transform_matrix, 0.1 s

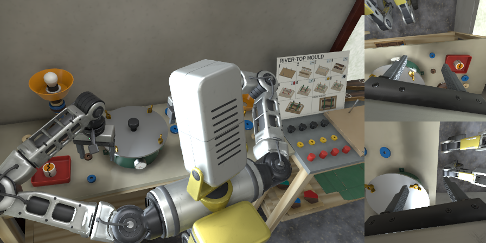R 352 -67 991, 1 0 -100, -100 -6 -1, 80. L 330 225 1005, 0 0 -100, 45 89 0, 80. Base. Camera -272 316 1769, 60 -38 -71, -44 -89 11
right matrix: 0.056 -0.998 0.012 0.352 -0.998 -0.056 -0.002 -0.067 0.003 -0.011 -1.000 0.991; gripper: 0.080
left matrix: -0.895 0.447 0.000 0.330 0.447 0.895 0.001 0.225 0.000 0.001 -1.000 1.005; gripper: 0.080
base: 0.000 0.000 0.000

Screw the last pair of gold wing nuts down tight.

right matrix: 0.057 -0.998 0.002 0.300 -0.998 -0.057 -0.002 -0.072 0.002 -0.002 -1.000 1.002
left matrix: -0.895 0.446 -0.001 0.330 0.446 0.895 0.002 0.225 0.002 0.002 -1.000 1.005
